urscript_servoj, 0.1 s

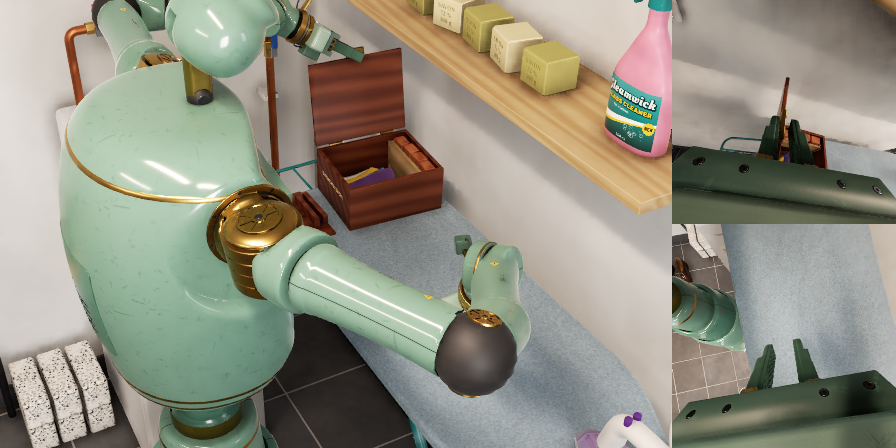R joints 103 69 -119 127 -103 56 -57, 368 -219 1008, 9 43 -90, 99 5 12, 26. L joints 64 96 -64 113 82 -33 40, 504 466 1159, 83 -13 -54, -4 -98 17, 14. Torso joints 403. Base. Camera -268 -1173 2016, 33 75 -58, 91 -41 -1
servoj([1.7991, 1.2067, -2.0714, 2.2113, -1.8014, 0.9759, -0.9878]) # right
rq_move(195) # right
servoj([1.1155, 1.6709, -1.1225, 1.9782, 1.4394, -0.5806, 0.7043]) # left
rq_move(222) # left
set_torso([0.403])
set_base([0.000, 0.000, 0.0000])

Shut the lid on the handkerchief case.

servoj([1.1174, 1.6657, -1.1189, 2.0073, 1.3660, -0.6072, 0.7732]) # left
